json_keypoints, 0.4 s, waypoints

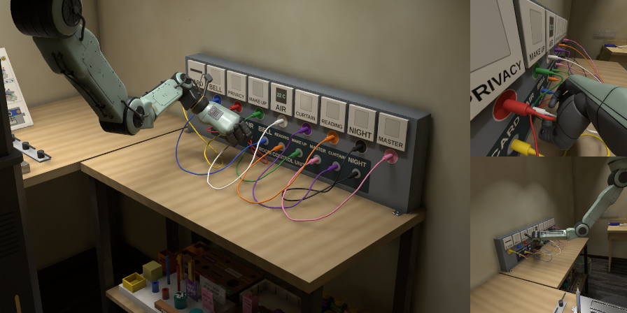R 759 170 863, 56 3 -83, 5 -100 0, 10, tips 22 35 130, 23 77 130, 8 52 85, -13 48 78. Camera -502 -1263 1620, 60 70 -39, 76 -65 0
{"arm": {"points": [691.8, 166.8, 962.1, 757.8, 185.2, 862.5, 759.4, 155.4, 862.5], "thumb": [22.2, 35.4, 129.9], "index": [23.5, 76.6, 130.2], "middle": [8.2, 52.1, 85.5], "ring": [-13.2, 48.1, 77.7]}}

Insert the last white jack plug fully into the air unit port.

{"arm": {"points": [552.0, 158.5, 1023.5, 612.7, 177.9, 920.6, 614.7, 146.2, 920.7], "thumb": [22.2, 34.8, 128.6], "index": [23.5, 78.6, 130.2], "middle": [8.2, 52.6, 89.1], "ring": [-13.3, 48.2, 79.8]}}
